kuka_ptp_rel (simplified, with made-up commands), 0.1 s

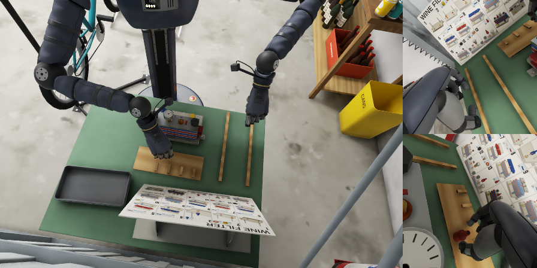R joints 48 33 -74 101 29 -59 46, 528 -64 854, 0 0 -100, 91 42 0, 20, tips 15 22 124, 15 72 125, 6 43 74, -10 40 66, -21 39 59. L joints 70 71 -90 120 50 -47 43, 490 261 952, 0 0 -100, -94 34 0, 18, tips 17 -24 106, 17 -70 108, 7 -44 74, -10 -40 66, -21 -39 60. Torso joints 765. Camera 892 -66 1751, -41 16 -90, 21 97 8

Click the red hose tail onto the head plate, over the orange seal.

R: PTP_REL {A1 -0.25, A2 -0.11, A3 -0.08, A4 -0.37, A5 -0.27, A6 0.36, A7 0.00}
L: GRIP(19.0)
